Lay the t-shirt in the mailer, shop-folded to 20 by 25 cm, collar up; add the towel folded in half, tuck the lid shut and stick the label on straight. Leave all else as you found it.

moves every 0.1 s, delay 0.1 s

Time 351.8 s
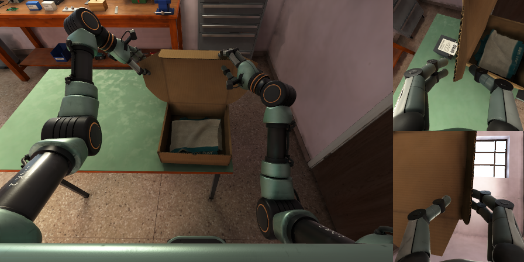C554 R524588388449514585487401508032t500477646i512528647m488524646e553622270 L449603402549579536537518409039t500529645i512473647m488472647e428585307 E500554

R501493499493500505500t500498500i500496500m500499500
R502491498492500506500m500500501
R503491496492501506500t500498500m500502500
R505491495492501504500
R506491495493500503500t500498500i500499500m500502500
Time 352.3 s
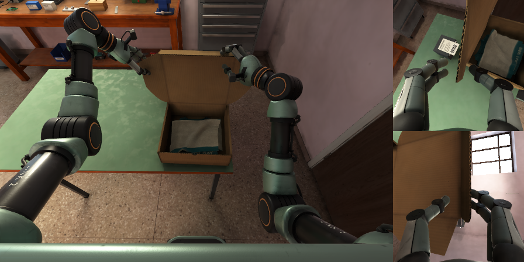C554 R525586387448519583495402519033t500475646i512525647m488524647e554620273 L449603402549579536537518409039t500529645i512473647m488472647e428585307 E500554

R506491495493500503500
R506491494493500502500i500501500m500502500
R510490492494499501500t500499500
R516490489494499500500t500499500i500502500
R522489487494499499500
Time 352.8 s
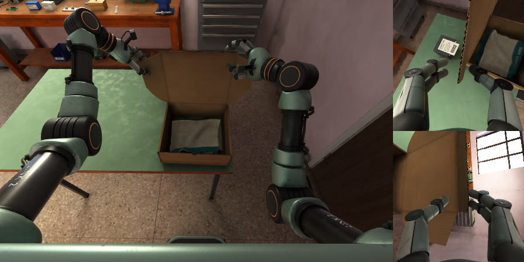C554 R529581384447527580499405532036t500473646i512525647m488526647e560618278 L449603402549579536537518409039t500529645i512473647m488472647e428585307 E500554

R526490486494499499500
R526492488493500499500
R523494491493500499500
R518496496492501500500
R516498500491502501500
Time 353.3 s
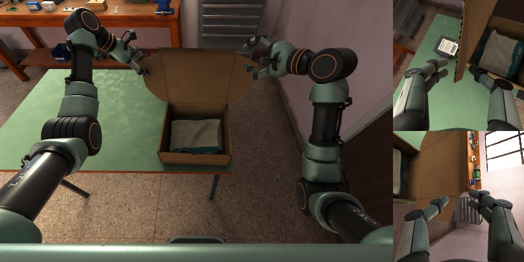C554 R542577378447539575498411545038t500472646i512527647m488527647e578613280 L449603402549579536537518409039t500529645i512473647m488472647e428585307 E500554

R515499503490503502500
R514500504488505504500
R514501506487507505500
R513502508487507505500
R513502509486508505500
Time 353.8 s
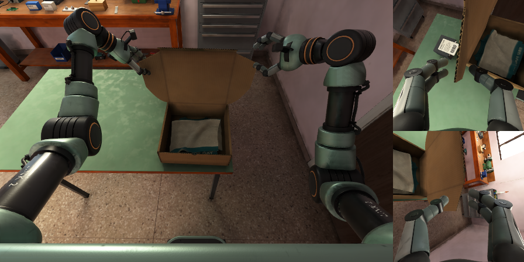C554 R550578380450550570507421561038t500472646i512527647m488527647e585607286 L449603402549579536537518409039t500529645i512473647m488472647e428585307 E500554

R512502509485508506500
R511503510486508506500
R510503511486508506500
R509503511486508505500
R508504511487508505500
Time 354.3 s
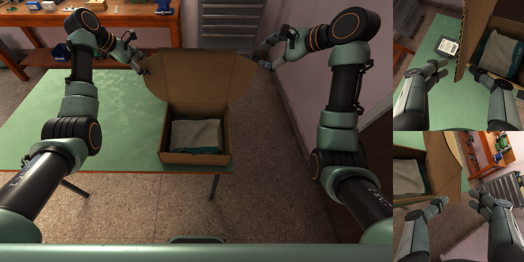C554 R556580386453563562525442578038t500472646i512527647m488527647e585599293 L449603402549579536537518409039t500529645i512473647m488472647e428585307 E500554

R507505511488507504500
R505505511489505503500
R503505510491503502500
R502507509492501501500
R499511509494499500500
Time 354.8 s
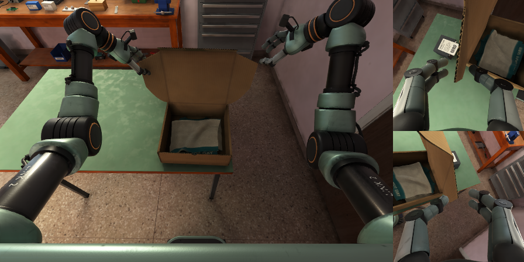C554 R560584393454573550537464586038t500472646i512527647m488527647e582591300 L449603402549579536537518409039t500529645i512473647m488472647e428585307 E500554

R495515509495498500500
R493518509495497501500
R492518507496497501500
R493517504497497500500
R495515501497498500500t500501500i500499500m500499500
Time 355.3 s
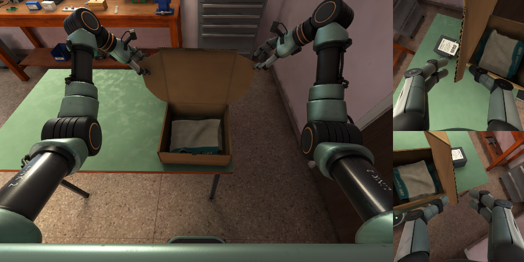C554 R557594398451577540533474591038t500472646i512527647m488527647e578587304 L449603402549579536537518409039t500529645i512473647m488472647e428585307 E500554

R495514500497498501500
R495514500497498501500
R496512500498498500500t500501500i500499500m500499500
R496510500498498500500m500499500
R498505499
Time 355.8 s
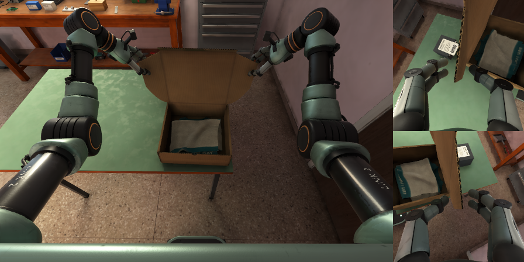C554 R554602399449579534529479593036t500473646i512526647m488526647e575586305 L449603402549579536537518409039t500529645i512473647m488472647e428585307 E500554

R499501499
hold
hold
R500499497t500504500i500495500m500496500 L499500496502499500500t500496500i500505500m500504500
Rt500505499i500496499m500497499 L499501493503499500500t500491500i500506500m500505500
Rt500514496i500489497m500489497 Lt500493500m500505500
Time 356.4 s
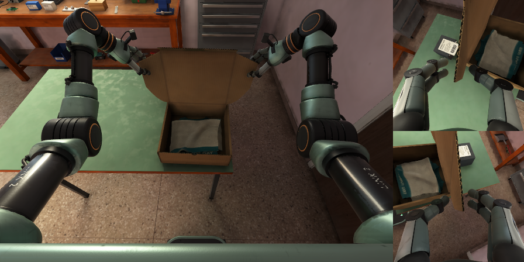C554 R554603399448579533529480594034t500474646i512525647m488525647e575586305 L449603402549579537537519409038t500528645i512473647m488473647e427586306 E500554

R500498498t500505500i500494500m500495500 Li500506500m500505500
Rt500503501 Lt500497500i500505500m500505500
Rt500499502i500499501m500498501 L500499498t500499500i500501500m500501500
Rt500508497i500494498m500494498 Lt500495499i500503499m500503499
Rt500501500i500499500m500498500 Lt500499500i500501500m500502500
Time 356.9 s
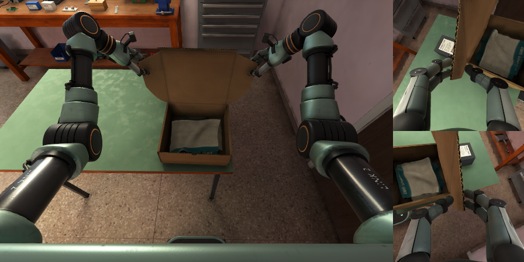C554 R554603399448579533529480594018t500482645i512517647m488518646e575586305 L449603401549578538537521410022t500520645i512481647m488480647e427589305 E500554

Rt500507498i500495499m500496499 Lt500498499i500503499m500503499
Rt500499502i500499501m500500501 Lt500498500i500503500m500502500
Rt500505499i500496499m500497499 L500499499t500496500i500504500m500504500
Rt500514494i500488496m500489496 Lt500497501
Rt500502500i500499500m500499500 Lt500501500i500501500m500499500
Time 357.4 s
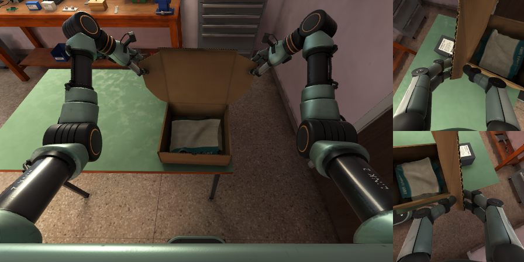C554 R554603399448579533529480594007t500488644i512512646m488513645e575586305 L449603401549579538537521410015t500516645i512485647m488483646e427589305 E500554

Rt500506498i500495499m500495499 Lt500497499i500503499m500502499
Rt500497502i500501501m500503502 Lt500497500i500503500m500503500
Rt500507497i500494497m500495498 Li500504500
Rt500514492i500488494m500489495 Lt500498501m500503501
Lt500500501i500501500m500500501
Rt500513493i500488495m500490496 Lt500496499i500503499m500503499
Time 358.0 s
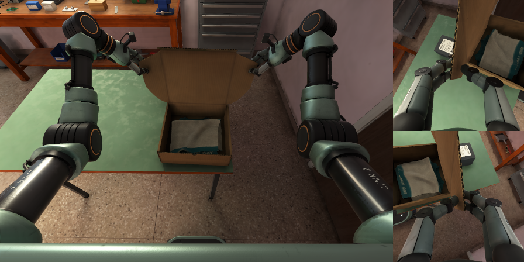C554 R554603399448579533529480594000t500494642i512509645m488509644e575586305 L449603401549578538537521410007t500513645i512489647m488487647e427589305 E500554

Rt500512495 Lt500493497i500506498m500505498
Rt500515492i500486494m500488495 Lt500495498i500504499m500504499
Rt500522487i500481491m500483492 Lt500496499i500504499m500503499
Rt500522485i500480490m500482491 Lt500497499
Rt500523485m500481491 Li500504499m500503499
Ri500479489 Lt500497499i500505499
R500499498500501500500t500522486 L500499498500499500500
R500499498500502500500
R500499499499502501500 L500500498499498499500t500496498m500503499
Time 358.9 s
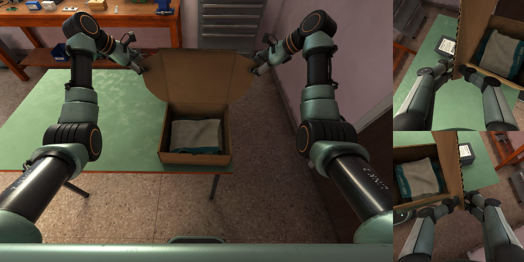C554 R554603399448579533529480593000t500495642i512508645m488509645e575587305 L449603401549578538538521410000t500508644i512492646m488491646e427589305 E500554

R500500499498502501500 L500500499498497499500
R500500498498504502500 L500500499497497498500
R500500497497506502500 L500500498497496498500t500496499i500504498
R499500497495509503500 L501500498496493497500
R499500496494511503500 L501500498495492496500
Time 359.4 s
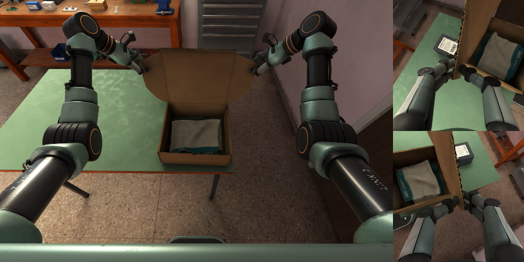C554 R554603398449579534536484592000t500495642i512507645m488509645e575587305 L449603401549579538543516411000t500508644i512492646m488490646e427589305 E500554

R498500495494513504500 L501500498494492496500
R498501495494515505500i500481491 L501500498493491496500
R498501495494514505500 L502500498494491496500
R497501495493514504500i500483491m500478489 L502501498494491496500i500502499m500506498
R496501494494513504500 L502501498495493497500
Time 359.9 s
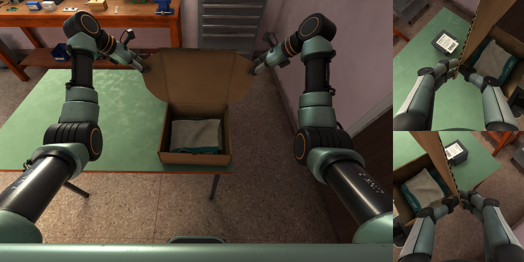C554 R553603397452579538558496582000t500495642i512506645m488511645e574591303 L449603400548579537558503418000t500508645i512493646m488489646e427588306 E500554

R496501494495511503500 L502501498496494498500
R496501495496510503500 L503501497496495498500
R496501495497509503500 L503501496496495498500
R495502494496508503500 L504501495497494498500
R494502493496509503500 L505501495496493498500i500501500m500506498
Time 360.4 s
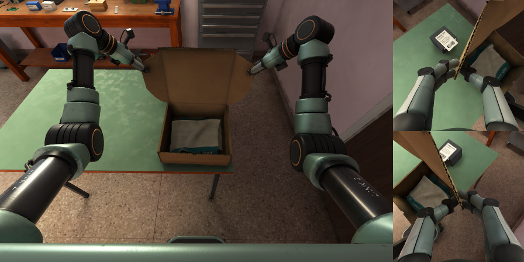C554 R552603394456580541573505568000t500495642i512505644m488512646e573595301 L450603399547580536567494426000t500508645i512494645m488488646e428589305 E500554

R493502493495510504500 L506501494496492497500
R493502494495510504500 L506501494496491497500
R493502494496510504500 L507501494495490497500
R492502494496510505500 L508501493495490496500
R492502494495511506500 L508501493496489496500
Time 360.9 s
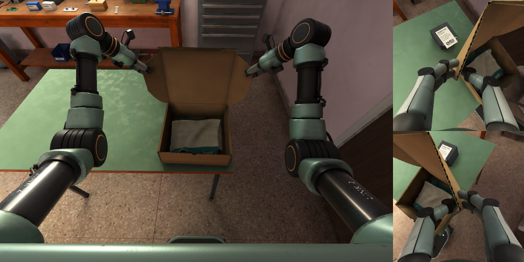C554 R549603391460581543583513553000t500494643i512505644m488512645e570598299 L452603396545581538577486438000t500508644i512494646m488487646e430592304 E500554

R491502495495511506500 L509501494496489496500
R491502495496510505500 L509501494496490495500
R492502496497509505500t500524485i500485492 L507501495497491496500
L505501497498495497500
hold
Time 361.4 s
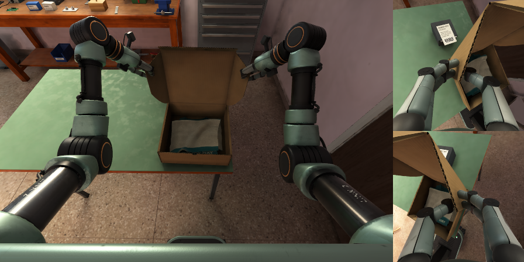C554 R546603389462581545590523536000t500494643i512505644m488512645e567601297 L455603393543580541586477455000t500508645i512494646m488488646e432597301 E500554

R498502500 Lt500496498i500500501m500507498
L502501500
hold
R498502500499501501500 L502501499500499500500
R496502499499504503500 L504501498499496498500
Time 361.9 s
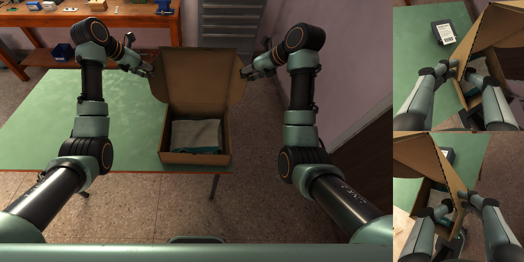C554 R545603388462581545591524535000t500494643i512505644m488511645e567602297 L456603393544580541586475456001t500508645i512493647m488488646e432597301 E500554

R494502497499507504500 L506501497498494497500
R492502496498508505500 L507501496498493496500
R492502497498507505500 L508501496499493496500
R493502497499507504500t500525483i500486493 L508501496499493496500
R493502497500507504500 L508501496499494497500
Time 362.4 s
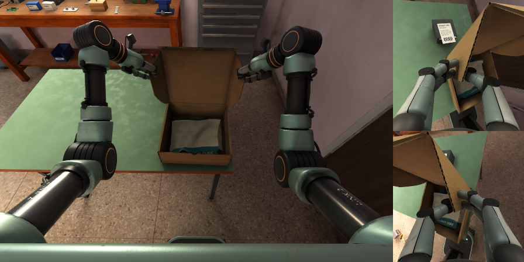C554 R543603387463580548593530523000t500493643i512505644m488511645e565604296 L458603392543579544590470467001t500508645i512493647m488488646e434600299 E500554

R492502497500506504500 L508501497499494497500
R492502498500505504500 L508501497500494497500
R492502499500505504500 L508501497501495497500i500501499
R492502498500505504500 L508501497501495497500
R492502499501505503500 L508501498501495497500
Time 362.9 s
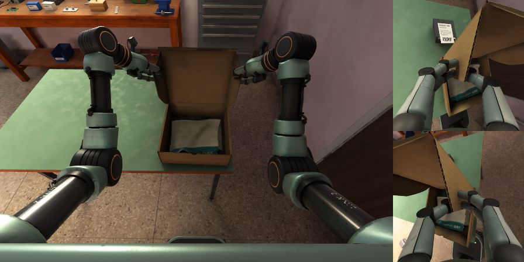C554 R540603386464578552593534514000t500493644i512505644m488511645e561607293 L461603390542577548591466476001t500509645i512493647m488489646e437603297 E500554

R491502499502504503500 L507501498501496497500
R491502499502504503500 L507501498502496498500
R492502499502503503500t500526482m500479491 L507501498502496498500
R492502500502503503500 L508501499502496498500
R492502499503503503500 L508501498502497498500
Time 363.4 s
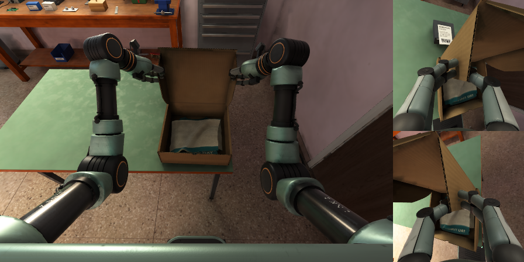C554 R536604385466575557593537506000t500493644i512506644m488510645e556609290 L465604389540574553591462484001t500509645i512492647m488490646e441606294 E500554

R494504495503501502500 L504502495503499499500
R495505491504499501500 L502504491504500500500i500503499
R496506489505498500500 L501505489505501500500
R496506489505497500500 L501505488505502500500
R497507489504497500500m500481492 L500505489505502500500
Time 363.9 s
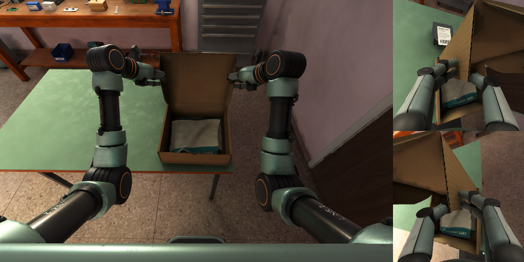C554 R535605382468571562593536507000t500492644i512507644m488510645e552614284 L466605386540571558591463483001t500509645i512492647m488490646e443611288 E500554

R497507489504498500500 L500506489505502501500
R497508489504498500500 L501506489505502501500
R496508489505498501500 L501507489504501500500
R496508489505498501500 L501507489504501500500
R497509489504497500500 L501507489505502500500t500494497m500503499
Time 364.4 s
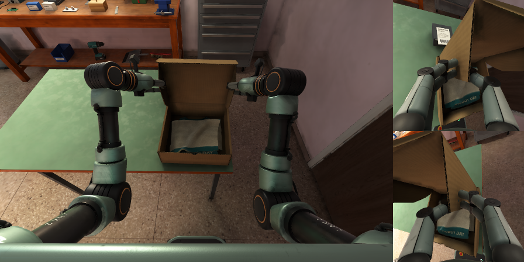C554 R534608376468565568593534512000t500492644i512507644m488509645e551619276 L466608379540566564591466478001t500509645i512492646m488490646e442617280 E500554

R497509489504497500500t500527481 L501508489505502500500
R497509490504498500500 L500508490504501500500
R497506494 L500505494503501500500
hold
L501501500
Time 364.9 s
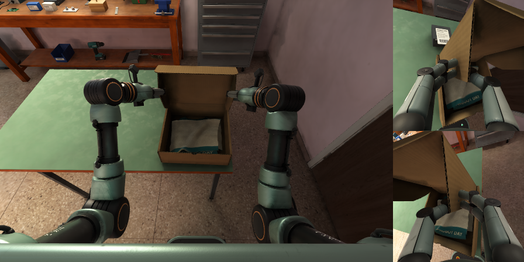C554 R534611372468561572594531515000t500493644i512507644m488509645e549623267 L465611375541561568591468474001t500509645i512491646m488490646e442622272 E500554

hold
R498503500
R497506496502498501500 L501504496502501500500
R497509491504498500500 L501508491504501501500
R497511489504498500500 L500510489504501501500
R497511490504498500500 L500510490505501500500
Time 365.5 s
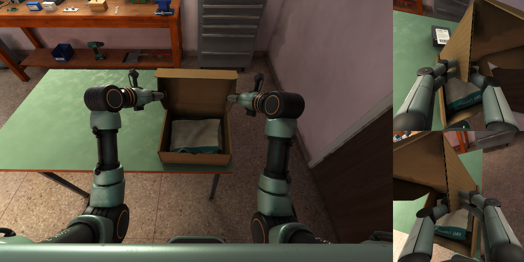C554 R534613369468559574594530517000t500493644i512507644m488509645e549625263 L465613372541559570591469472001t500509645i512491646m488490646e442624268 E500554

R497511490504498500500 L501510490505501500500
R497512490504498500500t500528480i500484494m500483492 L501510489505501500500
R497512490505498500500 L500511490505501500500
R497512490505498500500 L500511490505501500500
R497512490504498500500 L501511490505501501500
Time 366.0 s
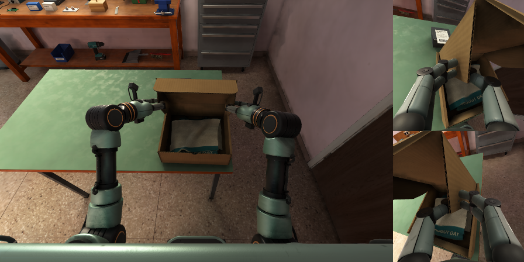C554 R534618364468552579594527521000t500493644i512508644m488509645e547628250 L465618367541552575591472469001t500509645i512491646m488490646e441627256 E500554

R497512490504498500500 L501511491505501500500
R497512491504498501500 L501511491505501500500
R497512491504498501500 L500511492505501500500
R497512492504498500500 L500511492505501500500
R498512492503498500500 L500511492504501500500
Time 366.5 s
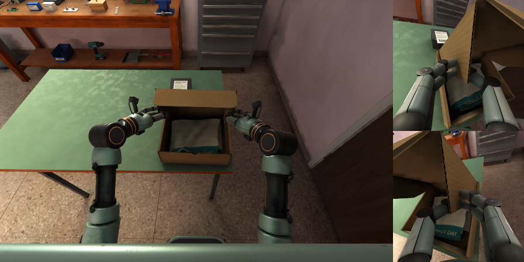C554 R533623359467545583594525524000t500493644i512508644m488509645e546629238 L465623363542546578591475466001t500509645i512491646m488490646e440629244 E500554

R498512493503498501500 L501511493504500500500
R498512493504498501500 L501511493504500499500
R498512494504498500500 L501512493504501500500
R498512495503498500500 L501512494504501500500
R498512496503498500500 L501512495504500500500
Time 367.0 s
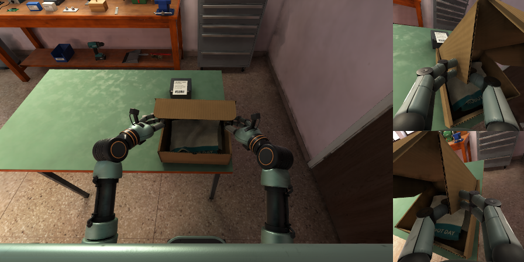C554 R533629356467538586594522527000t500493644i512508644m488509645e547628229 L465629359542539582591478464001t500509645i512491646m488490646e439630235 E500554

R498512496503498500500 L501512495504500500500
R499513496503498500500 L501512496504500500500
R499512497503498500500 L501512496504500500500
R499512498503498500500 L501512497504500500500
R499512499503498500500 L501512497504500500500
